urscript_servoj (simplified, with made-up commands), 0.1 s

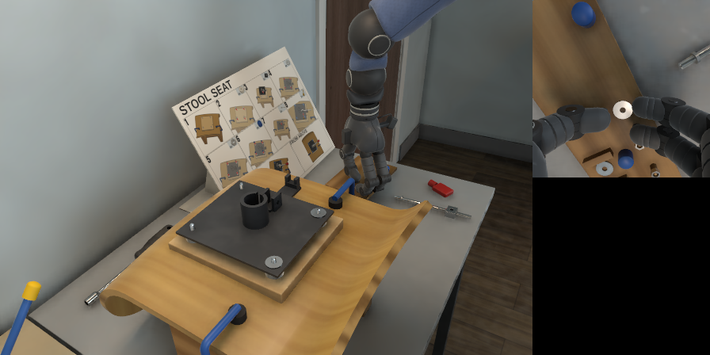R joints 38 125 -83 108 -46 15 -13, 169 -902 21, 0 1 -100, -8 100 1, 20, tips 0 -22 159, 15 20 160, -15 20 160. Torso joints 600. Base. Camera 601 -107 625, -21 -81 -54, -95 29 -7
servoj([0.6579, 2.1863, -1.4458, 1.8878, -0.7959, 0.2585, -0.2356])
rq_move(222)
set_thumb([0.000, -0.022, 0.159])
set_index([0.015, 0.020, 0.160])
set_middle([-0.015, 0.020, 0.160])
set_torso([0.600])
set_base([0.000, 0.000, 0.0000])

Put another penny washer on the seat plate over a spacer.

servoj([0.6600, 2.1749, -1.4613, 1.8870, -0.7826, 0.2443, -0.2340])
set_thumb([0.000, -0.023, 0.159])
set_index([0.015, 0.019, 0.160])
set_base([0.000, 0.000, 0.0001])
